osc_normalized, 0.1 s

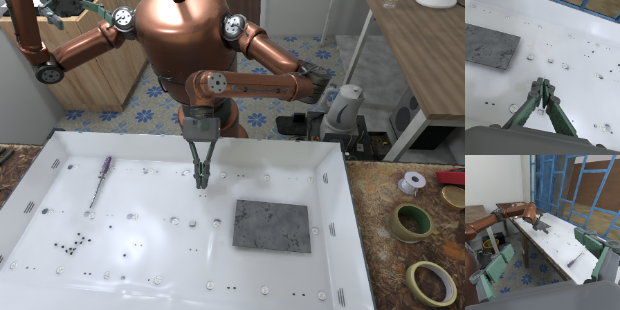R 450 -113 348, 46 85 -24, 87 -38 32, 138. L 722 287 63, 67 12 -73, 17 -98 -1, 2. Camera 1048 498 682, -57 -20 -80, -26 96 -5

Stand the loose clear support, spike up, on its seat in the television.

[0.000, 0.000, 0.000, 0.000, 0.000, 0.000, -1.00, 0.000, -0.002, -0.007, 0.000, 0.000, 0.000, 1.00]
